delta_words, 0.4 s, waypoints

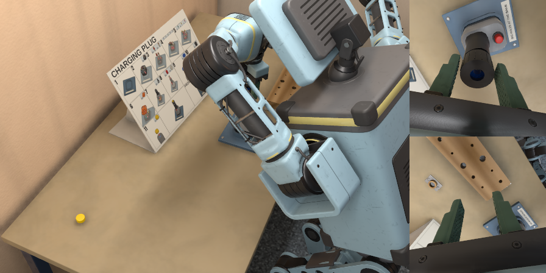R 293 864 1287, 1 100 0, 61 0 -79, 40. L 134 906 1088, -1 100 0, 54 0 -84, 48. Base. Camera 1091, 0 71 70, 100 0 0

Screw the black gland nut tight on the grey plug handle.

R down 1 away 1 tipaway 0 L up 2 ccw 3 close 41 B499500500
